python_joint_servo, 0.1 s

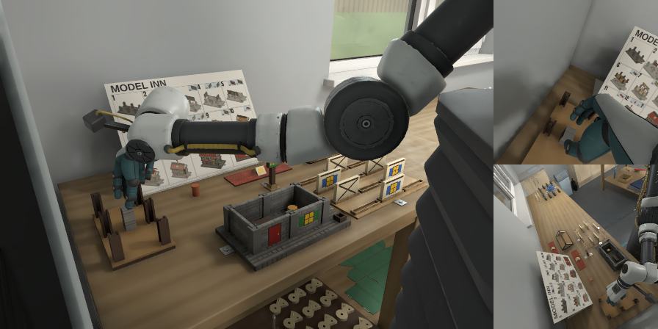R joints 33 -6 55 -25 -53 57, 640 -208 80, 17 19 -97, 75 -66 0, 34, tips 15 23 124, 24 71 126, 6 72 126, -10 40 66, -22 39 59. Torso joints 463. Base. Camera 243 283 400, 25 -88 -40, -96 -27 -2
arm.servo_j([0.568, -0.100, 0.953, -0.443, -0.917, 1.000])
arm.gripper.move(0.034)
arm.move_thumb(0.015, 0.023, 0.124)
arm.move_index(0.024, 0.071, 0.126)
arm.move_middle(0.006, 0.072, 0.126)
arm.move_ring(-0.010, 0.040, 0.066)
arm.move_little(-0.022, 0.039, 0.059)
torso.move(0.463)
base.move(0.000, 0.000, 0.000)

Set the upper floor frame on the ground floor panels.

arm.servo_j([0.573, -0.097, 0.848, -0.491, -0.822, 1.072])
arm.move_little(-0.021, 0.039, 0.059)
